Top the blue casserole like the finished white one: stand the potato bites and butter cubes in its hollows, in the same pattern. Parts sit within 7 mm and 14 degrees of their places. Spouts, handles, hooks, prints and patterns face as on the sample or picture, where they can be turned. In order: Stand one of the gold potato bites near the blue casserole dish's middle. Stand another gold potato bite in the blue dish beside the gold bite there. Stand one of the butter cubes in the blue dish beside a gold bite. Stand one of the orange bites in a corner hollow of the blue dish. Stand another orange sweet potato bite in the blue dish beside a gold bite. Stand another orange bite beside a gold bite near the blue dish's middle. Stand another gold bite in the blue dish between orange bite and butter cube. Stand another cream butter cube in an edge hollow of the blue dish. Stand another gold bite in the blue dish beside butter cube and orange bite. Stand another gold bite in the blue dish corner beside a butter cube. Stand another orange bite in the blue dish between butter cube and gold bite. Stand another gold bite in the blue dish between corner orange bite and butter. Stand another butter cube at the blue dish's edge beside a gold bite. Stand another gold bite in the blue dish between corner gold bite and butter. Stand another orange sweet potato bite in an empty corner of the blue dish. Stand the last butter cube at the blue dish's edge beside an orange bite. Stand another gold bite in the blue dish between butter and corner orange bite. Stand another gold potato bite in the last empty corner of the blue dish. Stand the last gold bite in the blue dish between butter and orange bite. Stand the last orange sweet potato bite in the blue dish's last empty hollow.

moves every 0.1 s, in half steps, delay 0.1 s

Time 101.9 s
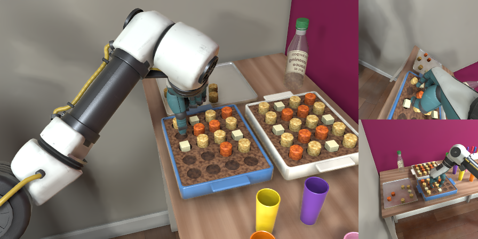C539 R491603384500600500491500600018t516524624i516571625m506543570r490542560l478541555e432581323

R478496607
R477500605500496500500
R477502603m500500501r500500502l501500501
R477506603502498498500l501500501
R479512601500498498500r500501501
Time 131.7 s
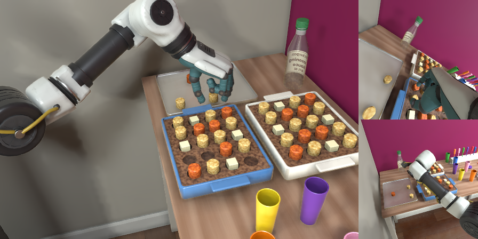C539 R510603401500600499600500503020t515522625i515572626m506543574r490541566l478540558e420579360

R503518579500468500500
R502520559502474500500
R501522535502482500500
R501516516502490500500
R497508505
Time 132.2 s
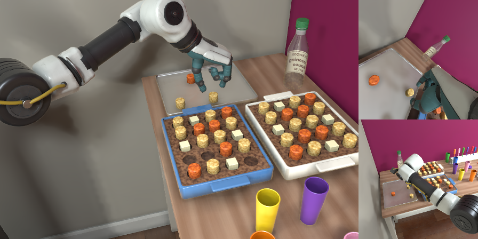C539 R511609420500600499596500529020t515522625i515572626m506543574r490540566l479539559e422572368

hold
R498496498500500498500
hold
hold
R498510500
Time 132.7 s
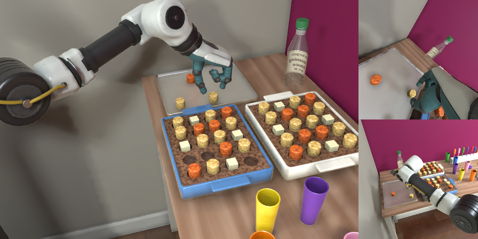C539 R511610420500600499595500531020t515522625i515572626m506543574r490540566l479539559e422572368

R498524500
R498526500
R500518498502500500500t500506500i500493500
R498510498t500502500i500496500
R498506498t500507499i500493499m500501499r500500498l500500499
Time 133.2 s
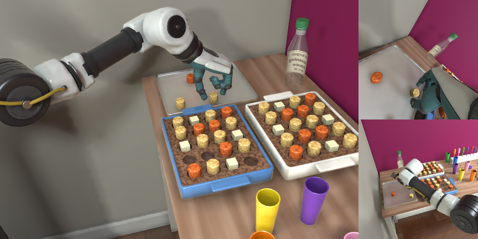C539 R512615420500600500595500531018t515523625i515570626m506543574r490540566l479539559e422572367

Rt500505500i500494500m500501500r499500500l500500501
R498496500
Rt500499500i499500500m500500501r500500501l500500501
Rt500503498i500496498m500499500r500500499l500500499
Rt501508497i501492497m500500497r500500497l501500497
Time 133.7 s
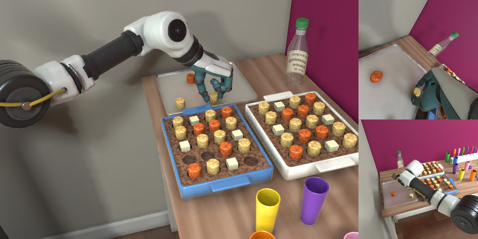C539 R512617420500600500595500531011t515528625i515564626m506544574r490540566l479539560e422573367

R498490500t501511497i502490497
R496478501498500500500m500500497r500500497l501501497
R496460501m500500497r500500497l501500497
R498444500m500500497
R501436484500494500500m500500497r500500497l500500498
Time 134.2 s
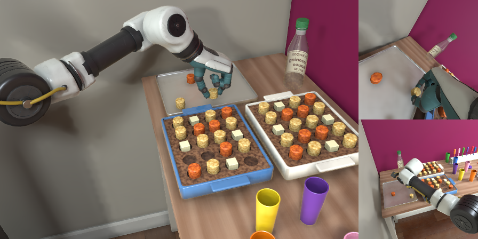C539 R512613420500600499595500531009t515530624i516563625m506544571r490540562l479540556e422572368

R507438456500484500500m500500497r500500497l500500498
R515454425500476502500
R519474406500470502500m500500497r500501497l500501498
R519488396500468500500
R519494396500466500500m500500497
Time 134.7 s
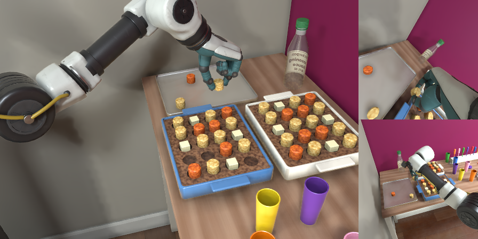C539 R515601407500600500589500545009t515530624i516563625m506544566r490540559l479540553e427575357

R519496396500466500500
R521496395500466500500m500501498r500501499l500501499
R520496393500466502500
R521496395500466502500
R518498404500470500500t501510498r499502499
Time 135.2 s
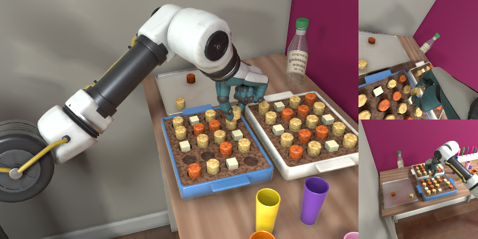C539 R520601380500600499572501570009t515530624i516563625m506545563r490541557l478541551e436577329

R514502421502474500500
R508504443502480502500
R505506464500488502500
R502506481500494500500
R498500492
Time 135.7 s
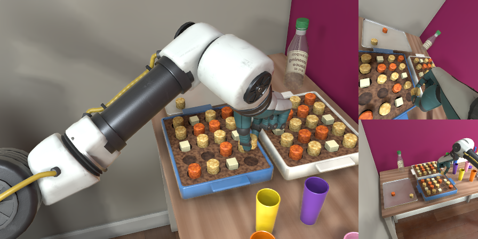C539 R524603361499600500555501584009t515530624i516563625m506545563r490543556l478541551e440571311

hold
hold
hold
R498512500
R498528500
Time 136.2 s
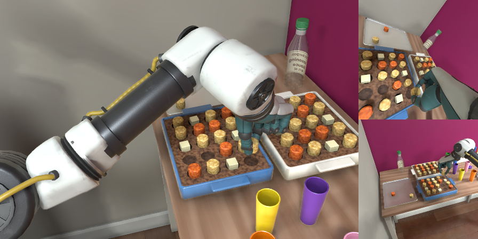C539 R524603360500600500555500584009t515530624i516563625m506545563r490543556l478541551e440571311

R498532500
R498524500
R498516500
R496510501
hold
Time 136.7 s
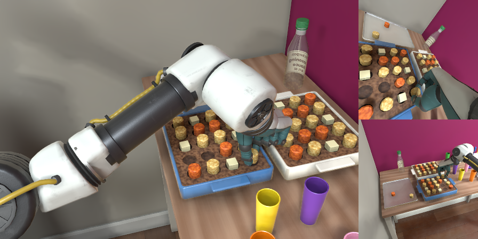C539 R525610360500600500555500584009t515530624i516563625m506545563r490543556l478541551e439573312

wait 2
R498496498t501507498i501493498
Rt500502499i500498499
R498494498t500499500i500501500
R498488500t500497500i500503500
R496476501t500496500i500503500
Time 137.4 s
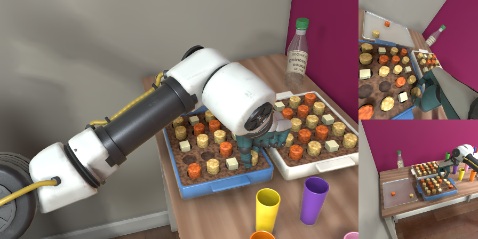C539 R525611360500600500555500584011t515529624i516564625m506545563r490543556l478541551e439573312

R495464503t500497500
R485460517500502498500i500502500m500499504r500499502l500499502
R473462538500506498500t500497500i500504500m500498507r500498506l501498505
R458474564500510500500m500499508r500499505l500499504
R450484580500514500500m500500506r500499503
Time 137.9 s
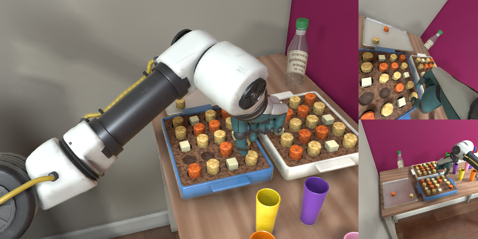C539 R522604364501600500556500583016t515525624i516568625m506544566r490542558l478540553e439574312

R445494587500514500500i499502500m500500505r500500502l500500502
R443496590500514500500r500500502
R445496589500514500500r500500502
R445498587500514500500r500500502l501500502
R445502587500514500500r500500502
